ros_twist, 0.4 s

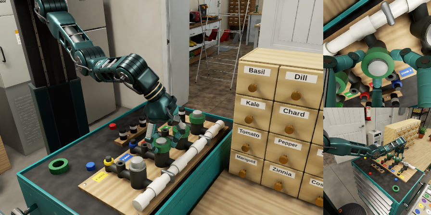R 693 64 75, -1 -1 -100, -68 -74 1, 51, tips 0 -32 152, 30 17 152, -30 17 152. Base. Camera 1226 -330 504, -73 54 -42, 61 79 -4

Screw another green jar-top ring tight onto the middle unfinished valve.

twist: {linear: {x: 0.001, y: -0.001, z: 0.001}, angular: {x: 0.00, y: -0.02, z: -1.03}}
gripper: {position: 0.037}
thumb: {thumb_x: 0.000, thumb_y: 0.000, thumb_z: 0.000}
index: {index_x: 0.000, index_y: 0.000, index_z: 0.000}
middle: {middle_x: 0.000, middle_y: 0.000, middle_z: 0.000}
cmd_vel: {linear: {x: 0.000, y: 0.000}, angular: {z: 0.000}}
